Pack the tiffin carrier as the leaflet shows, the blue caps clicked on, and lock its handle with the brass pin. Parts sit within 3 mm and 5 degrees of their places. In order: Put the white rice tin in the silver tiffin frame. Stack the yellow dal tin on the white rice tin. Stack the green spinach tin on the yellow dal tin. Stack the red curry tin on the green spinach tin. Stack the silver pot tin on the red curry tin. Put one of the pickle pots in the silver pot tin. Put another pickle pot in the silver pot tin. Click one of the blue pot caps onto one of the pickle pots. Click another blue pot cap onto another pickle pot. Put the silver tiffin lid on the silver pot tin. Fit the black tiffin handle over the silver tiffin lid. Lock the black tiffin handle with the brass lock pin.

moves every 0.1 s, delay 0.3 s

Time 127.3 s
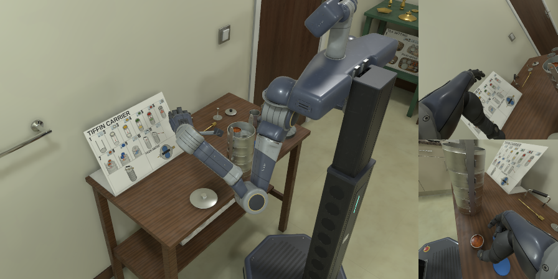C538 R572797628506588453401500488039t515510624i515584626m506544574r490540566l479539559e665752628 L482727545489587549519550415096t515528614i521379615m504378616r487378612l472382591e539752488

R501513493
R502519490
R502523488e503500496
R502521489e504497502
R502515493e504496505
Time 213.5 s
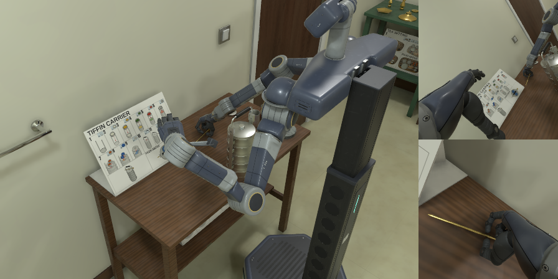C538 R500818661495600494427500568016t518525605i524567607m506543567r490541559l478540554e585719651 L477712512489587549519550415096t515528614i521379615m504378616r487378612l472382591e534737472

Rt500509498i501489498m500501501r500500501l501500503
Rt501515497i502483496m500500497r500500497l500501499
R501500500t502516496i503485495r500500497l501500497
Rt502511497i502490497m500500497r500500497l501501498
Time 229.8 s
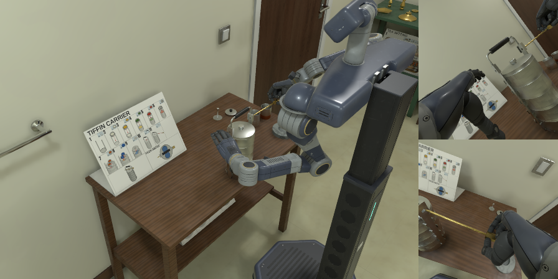C538 R577754632475594476432501573003t517534606i518559607m507545562r490543556l478542551e679696658 L520761559475574562528567431096t515528614i521379615m504378616r487378612l472382591e604755537

R500499497
R502499499
R502499500e504493499
R502499499
R503500500
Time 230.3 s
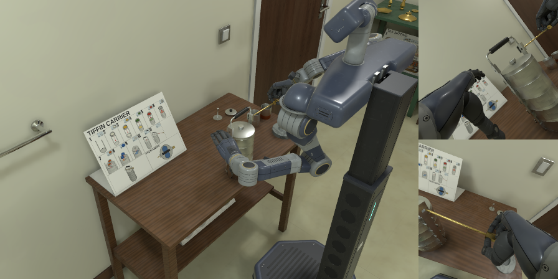C538 R578754632475594476432501573003t517534606i518559607m507545562r490543556l478542551e680696657 L520761559475574562528567431096t515528614i521379615m504378616r487378612l472382591e603755537

R503500501
hold
hold
hold
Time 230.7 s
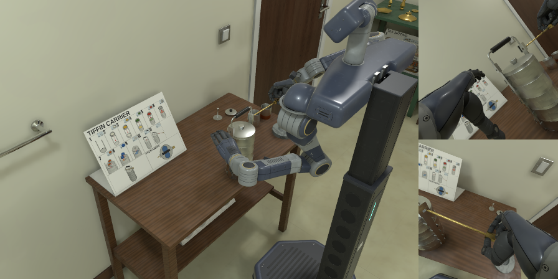C538 R579754633475594476432501573003t518534606i518559607m507545562r490543556l478542551e681694657 L520761558476574562528567431096t515528614i521379615m504378616r487378612l472382591e603755537

R500499499500499500500
R500499500500498500500
R500499500500498501500
R500499500500498501500
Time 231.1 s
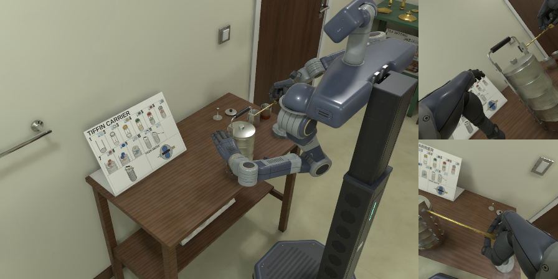C538 R579754633475594476432501573003t518534606i518559607m507545562r490543556l478542551e682693657 L520761558475574562528567431096t515528614i521379615m504378616r487378612l472382591e603755537

hold
hold
hold
R499499498
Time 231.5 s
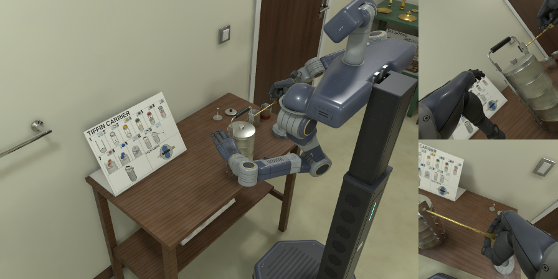C538 R579754634475594475429501571003t518534606i518559607m507545562r490543556l478542551e683692656 L520761558476574562528567431096t515528614i521379615m504378616r487378612l472382591e604755537

R499499497
R498499496
R498499496
R499499496
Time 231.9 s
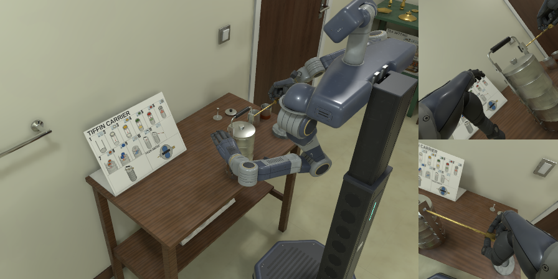C538 R578754634475594475429501571003t518534606i518559607m507545562r490543556l478542551e682693656 L520761558476574562528567431096t515528614i521379615m504378616r487378612l472382591e604755537

R499499496
R498499497
R498499497
hold
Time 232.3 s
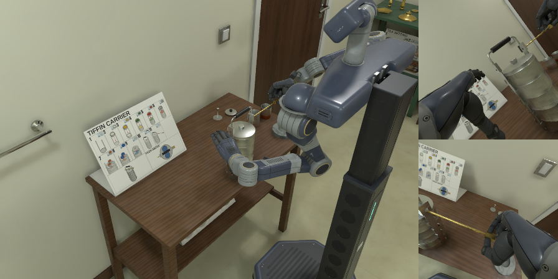C538 R578754632475594475429501571003t518534606i518559607m507545562r490543556l478542551e681694657 L520761558476574562528567431096t515528614i521379615m504378616r487378612l472382591e604755537

hold
hold
R499500496
R496500494
R495500494
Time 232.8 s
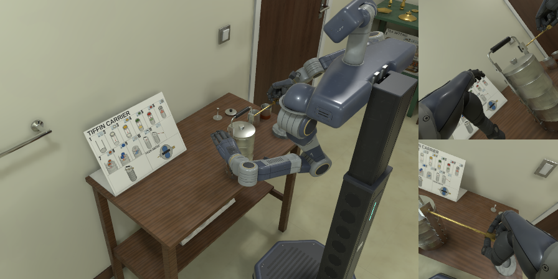C538 R577754632475594475429501571003t518534606i518559607m507545562r490543556l478542551e680694657 L520761558476574562528567431096t515528614i521379615m504378616r487378612l472382591e604755537

R495500494500500501500
R492500490
R489500486
R486499484e473508510
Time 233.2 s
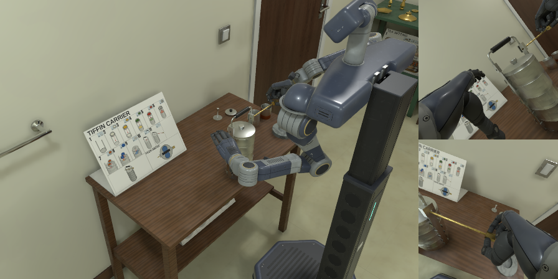C538 R575754630475593475429500571003t518534606i518559607m507545562r490543556l478542551e677697659 L520761558476574562528567431096t515528614i521379615m504378616r487378612l472382591e604755537

R485499484
R486499484
R487499484
R487500484
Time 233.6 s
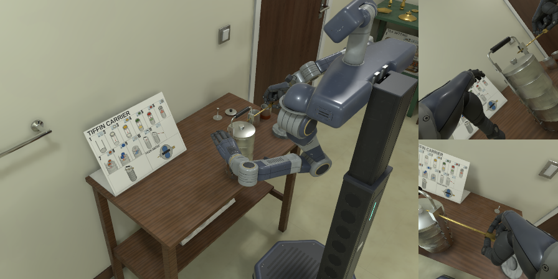C538 R570754625474593474429500571003t518534606i518559607m507545562r490543556l478542551e666701662 L520761558475574562528567431096t515528614i521379615m504378616r487378612l472382591e604755537

R487500484e471507503
R486499484e471505503
R486499484e471506501
R488500485e474505500
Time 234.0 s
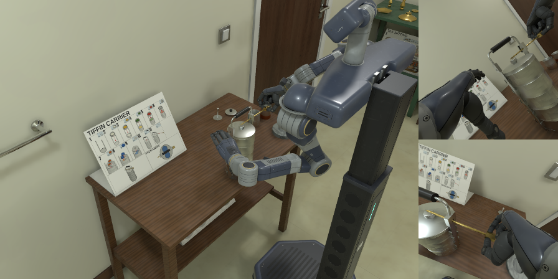C538 R564755618475593474429500571003t518534606i518559607m507545562r490543556l478542551e654705664 L520761558475574562528567431096t515528614i521379615m504378616r487378612l472382591e604755537

R489499487
R494499492
hold
hold
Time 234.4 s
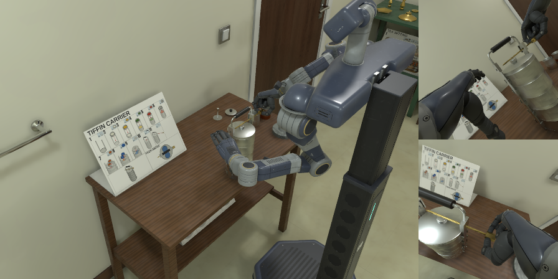C538 R558755612475593474429500571003t518534606i518559607m507545562r490543556l478542551e641708664 L520761558476574562528567431096t515528614i521379615m504378616r487378612l472382591e604755537

hold
hold
R499499498
R498499497499500500500
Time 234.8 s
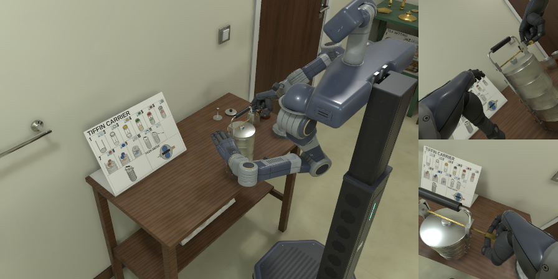C538 R557754611474593475429500571003t518534606i518559607m507545562r490543556l478542551e641708664 L520761558476574562528567431096t515528614i521379615m504378616r487378612l472382591e604755537

R498499496
R498499496
R498500497
R498500497
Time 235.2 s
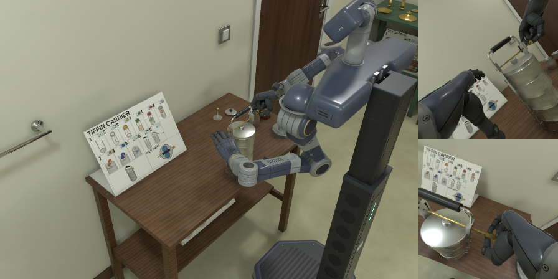C538 R556754610475593474429501571003t518534606i518559607m507545562r490543556l478542551e640708664 L520761558476574562528567431096t515528614i521379615m504378616r487378612l472382591e604755537

R498499497
R498499497500499500500
R498499497
R499499497
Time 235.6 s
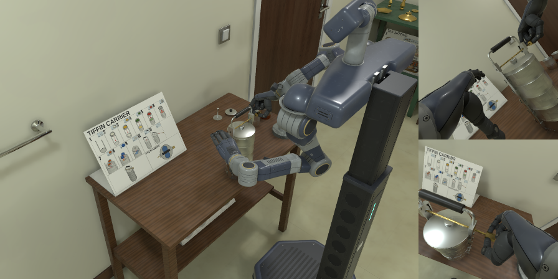C538 R555755609475593474429501571003t518534606i518559607m507545562r490543556l478542551e638709663 L520761558476574562528567431096t515528614i521379615m504378616r487378612l472382591e604755537

R500499497
hold
hold
hold
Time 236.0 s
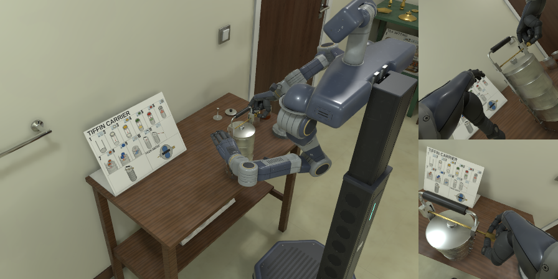C538 R554754608475593473429501570003t518534606i518559607m507545562r490543556l478542551e636709663 L520761558476574562528567431096t515528614i521379615m504378616r487378612l472382591e604755537

R498500497
R495500494
R494500492
R495499493501501500500
R495499493e487499498
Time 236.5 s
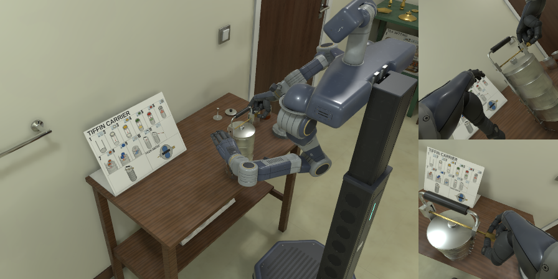C538 R553754607475593473429501570003t518534606i518559607m507545562r490543556l478542551e634710663 L520761558476574562528567431096t515528614i521379615m504378616r487378612l472382591e604755537

R496499493e490498499
R498499496
hold
hold
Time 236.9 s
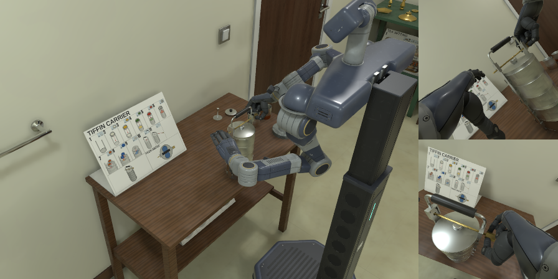C538 R551755604475593474429501571003t518534606i518559607m507545562r490543556l478542551e629710662 L520761558476574562528567431096t515528614i521379615m504378616r487378612l472382591e604755537

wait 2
Rt500504498i501495498
R500500499t501500500i500499500
Rt500498500i500501500
Rt500497501i500502500
Rt500496500i500503499
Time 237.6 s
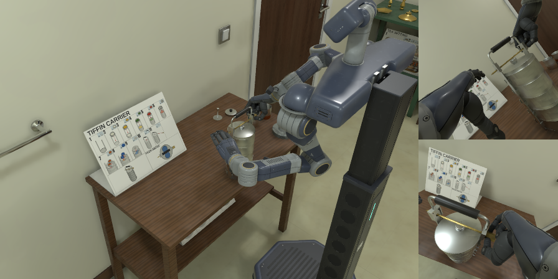C538 R550754604475593474429500571004t518533606i518559607m507545562r490543556l478542551e628710662 L520761558476574562528567431096t515528614i521379615m504378616r487378612l472382591e604755537

Rt499492499i499508499m500499503r500499502l500499501
Rt499494499i499508500m500499506r500497503l501497503
Rr500498506l501498505
Rm500500506r500499504l500499503
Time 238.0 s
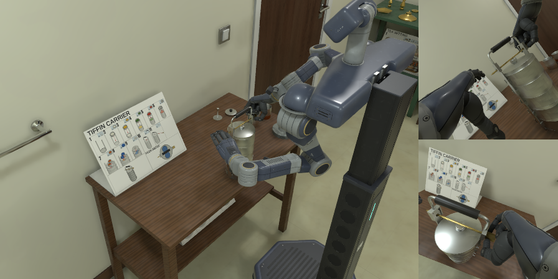C538 R550755604475593474429500571010t518529607i518562607m507545562r490543556l478542551e628710662 L520761558476574562528567431096t515528614i521379615m504378616r487378612l472382591e604755537

Rm500500502l500500502
R504499502m500500503r500500502l500500502
R509500507m499500504
R513498512m500500505r500500502l501500502
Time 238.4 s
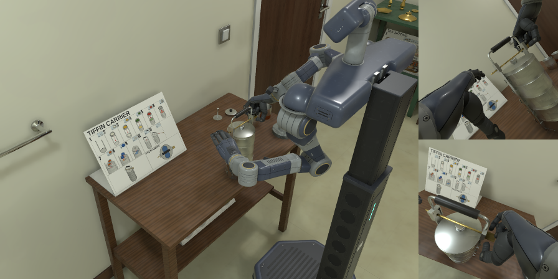C538 R550754604475593474429500571018t517524606i517569607m507544569r490540562l478539555e628710662 L520761558476574562528567431096t515528614i521379615m504378616r487378612l472382591e604755537

R516495515m500500503r500500502
R520491519r500500502l500500502e536486507
R523486523r500500502l500500502e543481505
R522485521e543483502
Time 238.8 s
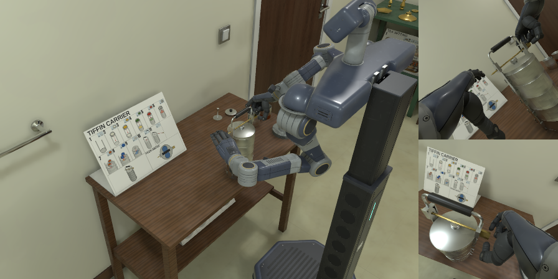C538 R554754608475593474429500571018t517524606i517569607m506544574r490540564l479539558e638709663 L520761558476574562528567431096t515528614i521379615m504378616r487378612l472382591e604755537

R517487515e533487499
R510492509e521491499
hold
R500499499
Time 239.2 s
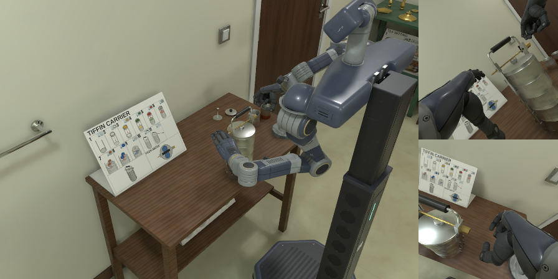C538 R564748618475593474429500571018t517524606i517569607m506544575r490540566l479539560e655701665 L520761558476574562528567431096t515528614i521379615m504378616r487378612l472382591e604755537

hold
hold
L496496491
L491491483
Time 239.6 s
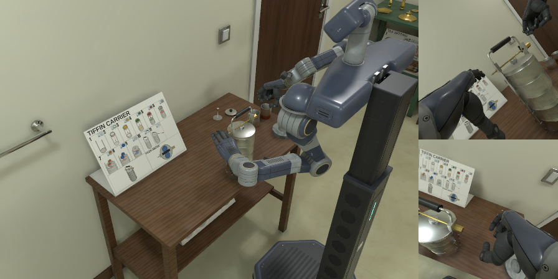C538 R565747619475593474429500571018t517524606i517569607m506544575r490540566l479539560e657700664 L520761558476574562528567431096t515528614i521379615m504378616r487378612l472382591e604755537

L485487474
L482485469
L485487473
L490491481
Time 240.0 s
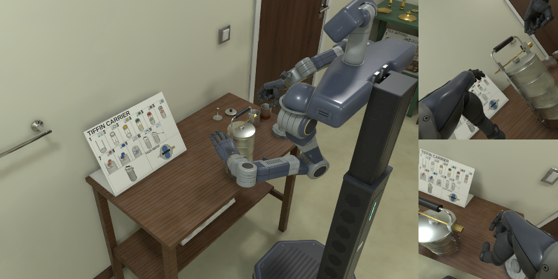C538 R565747619475593474429500571018t517524606i517569607m506544575r490540566l479539560e657700664 L517758554476574562528567431096t515528614i521379615m504378616r487378612l472382591e597759532

L495495491
hold
L501499500
hold
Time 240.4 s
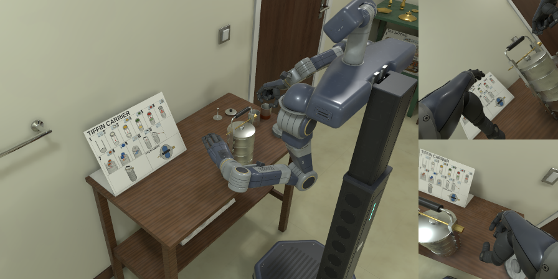C538 R565747619475593474429500571018t517524606i517569607m506544575r490540566l479539560e657700664 L511754543476574562528567431096t515528614i521379615m504378616r487378612l472382591e588763525

hold
hold
hold
L501500499
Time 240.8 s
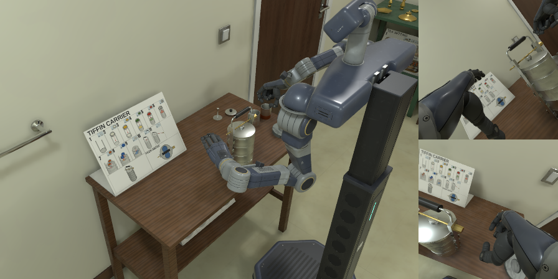C538 R565747619475593474429500571018t517524606i517569607m506544575r490540566l479539560e657700664 L511753544476574562528567431096t515528614i521379615m504378616r487378612l472382591e588763525

hold
hold
hold
hold
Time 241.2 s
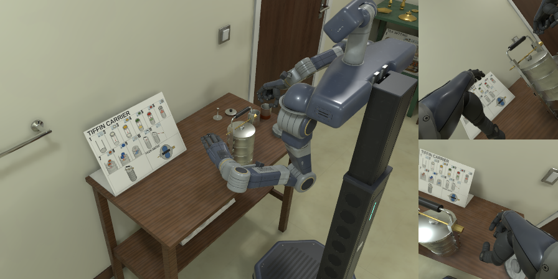C538 R565747619475593474429500571018t517524606i517569607m506544575r490540566l479539560e657700664 L511753544475574562528567431096t515528614i521379615m504378616r487378612l472382591e588763525

hold
hold
hold
hold
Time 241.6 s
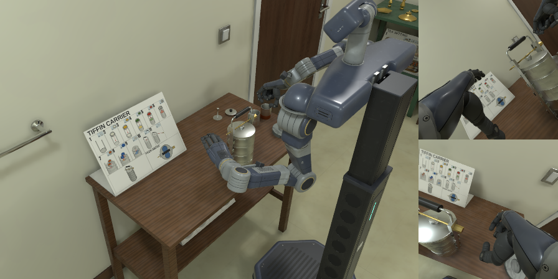C538 R565747619475593474429500571018t517524606i517569607m506544575r490540566l479539560e657700664 L511753544475574562528567431096t515528614i521379615m504378616r487378612l472382591e588763525

done
